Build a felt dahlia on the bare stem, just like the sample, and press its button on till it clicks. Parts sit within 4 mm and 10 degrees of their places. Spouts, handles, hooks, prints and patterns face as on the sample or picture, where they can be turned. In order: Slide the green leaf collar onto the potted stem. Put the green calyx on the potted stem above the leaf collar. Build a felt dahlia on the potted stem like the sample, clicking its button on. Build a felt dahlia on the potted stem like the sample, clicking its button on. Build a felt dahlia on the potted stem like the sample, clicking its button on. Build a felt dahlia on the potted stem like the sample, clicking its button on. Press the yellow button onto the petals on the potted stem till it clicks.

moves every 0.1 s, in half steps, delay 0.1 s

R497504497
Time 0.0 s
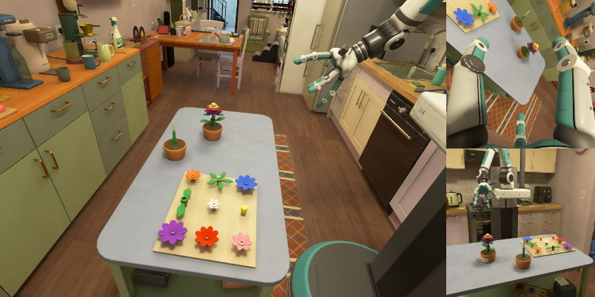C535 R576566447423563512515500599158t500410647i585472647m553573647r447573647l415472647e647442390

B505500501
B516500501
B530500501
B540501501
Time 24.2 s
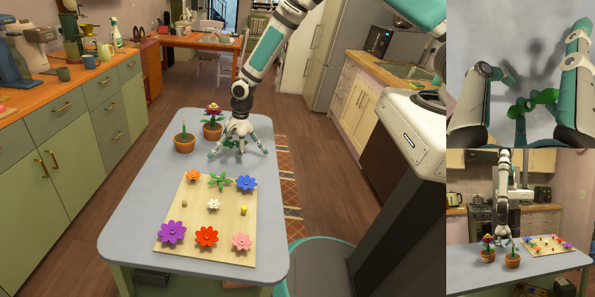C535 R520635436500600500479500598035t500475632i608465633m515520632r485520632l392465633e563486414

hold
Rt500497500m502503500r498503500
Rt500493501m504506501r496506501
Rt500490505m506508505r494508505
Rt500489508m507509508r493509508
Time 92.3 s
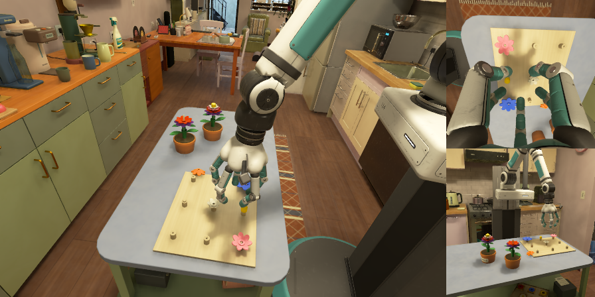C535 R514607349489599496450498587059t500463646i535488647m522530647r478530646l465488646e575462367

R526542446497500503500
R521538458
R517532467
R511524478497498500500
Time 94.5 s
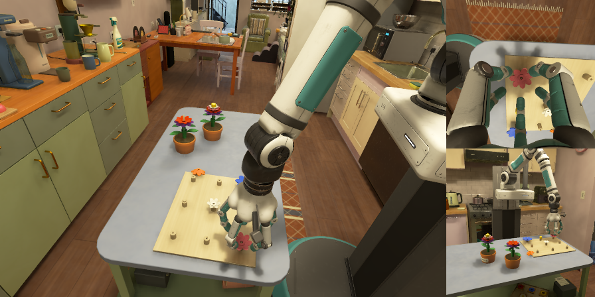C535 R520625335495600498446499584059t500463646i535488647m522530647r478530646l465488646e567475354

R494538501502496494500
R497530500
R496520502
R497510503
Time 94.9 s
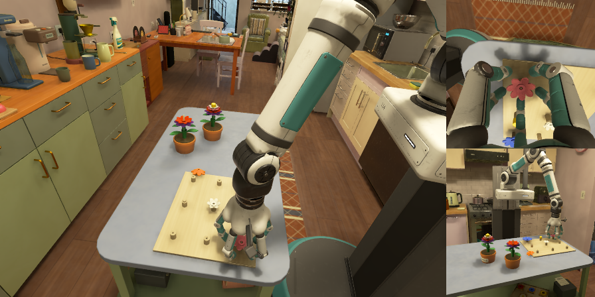C535 R519632334500600500443500582059t500463646i535488647m522530647r478530646l465488646e562482352

hold
R499504502
hold
hold
hold
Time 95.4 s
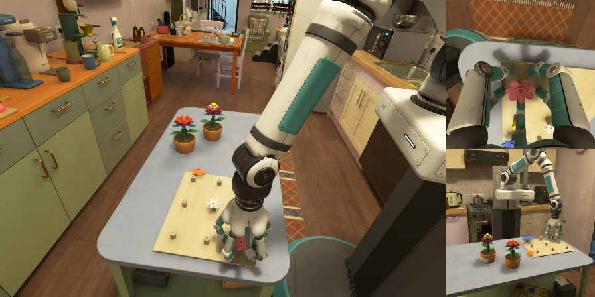C535 R519634334500600500443500582059t500463646i535488647m522530647r478530646l465488647e561483352

Rt500503500i497501500m498497500r502497500l503501500
Rt500507500i493502500m496494500r504495500l506502500
Rt500510500i490503500m494492500r506492500l509503500
Rt500503500i498501500m499498500r501498500l502501500
Rt500504499i494502498m496494498r504494498l507502498
Rt500501500i498501500m499499500r501499500l501500500
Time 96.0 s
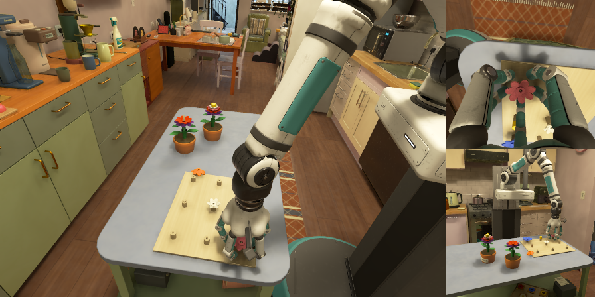C535 R519634334500600500443500582044t500471646i528491647m518524647r482524647l471491647e561483352

Rt500504500i496502500m497496500r502497500l504501500
Rt500499500i501500500m500501500r499501500l499500500
Rt500503499i495501498m497496498r503496498l505502498
Rt500501500i499500500m499499500r500500501l501500500
Rt500500501r500500501
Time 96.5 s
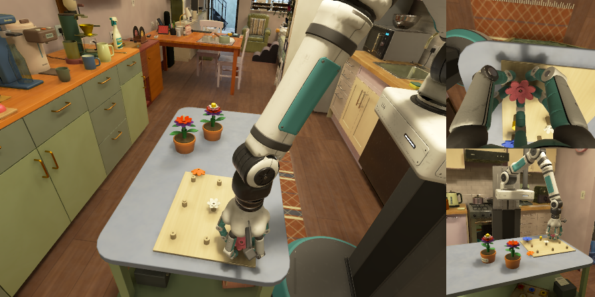C535 R519634334500600500443500582037t500473646i524492645m515521645r484521645l475492645e561483352

Rt500503499i496501499m497496499r502497499l504501499
Rt500507497i490503496m494492496r506491496l509503496
Rt500501501i500500501m500500501r501499501l501500501
Rt500501500i500501500m500499500r501499500l500501500
Rt500497502i505499503m503505503r498504503l496499503
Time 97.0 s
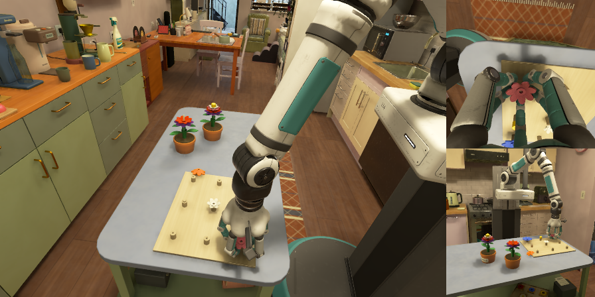C535 R519634334500600500443500582028t500477646i520493645m512517645r487517645l480493645e561483352

Ri503499501m502503501r498502501
Rl498499501
Rr499501500
hold
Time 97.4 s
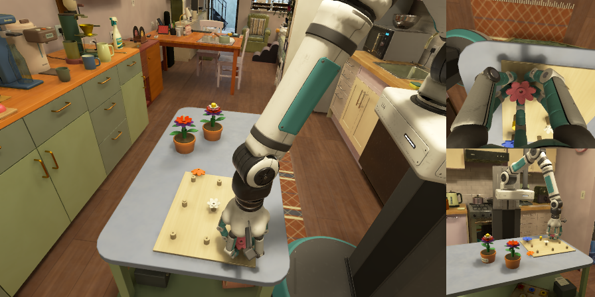C535 R519634334500600500443500582034t500475647i523492646m515520646r485520647l477492646e561483352

R499502502
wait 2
R499498502
R499492502
R497484500
R496478502
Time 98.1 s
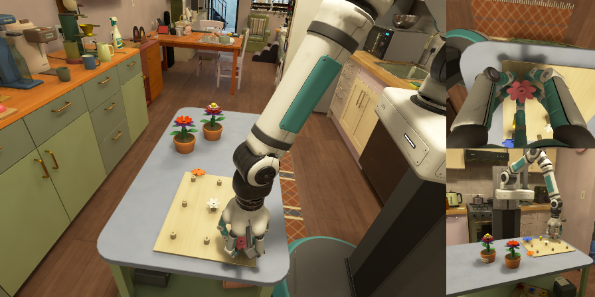C535 R519632334500600500443500582034t500475647i524492646m515520646r485520647l476492646e563481353

R496470505
R494464511
R492458519500498500500
R487454525
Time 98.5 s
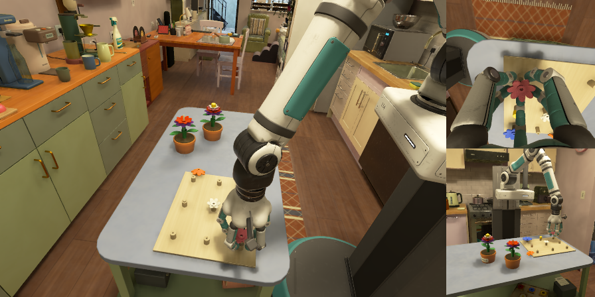C535 R518624335500600500443500582034t500475647i524492646m515520646r485520647l476492646e566475355

R483452530500496500500
R481450539
R478448546501496498500
R474448551501496498500
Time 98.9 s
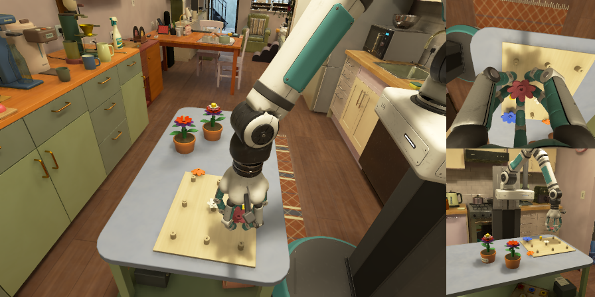C535 R515613343500600500441500581034t500475647i524492646m515520646r485520647l476492646e570468361

R471450557500494500500
R470452561500494500500
R468456564500494500500
R464460569500494500500
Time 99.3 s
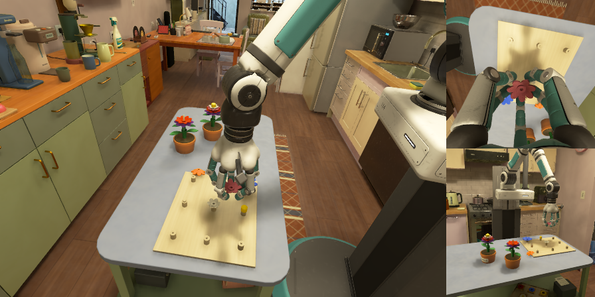C535 R510603353500600500438500579034t500475647i524492646m515520646r485520647l476492646e573464367

R463466573501494498500
R463472576501494498500
R462482578500494500500
R461490579500494500500
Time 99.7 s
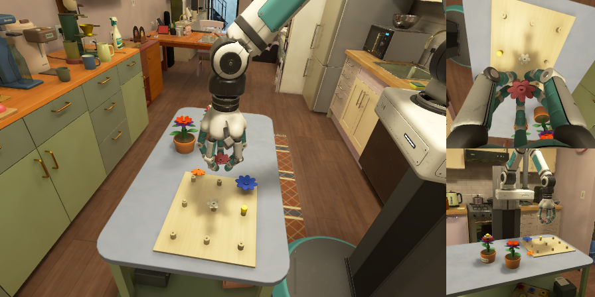C535 R503594369500600500434500576034t500475647i524492646m515520646r485520647l476492646e573463375

R460496581500492500500
R458500582500492500500
R458504582500494500500
R460504581502494501500
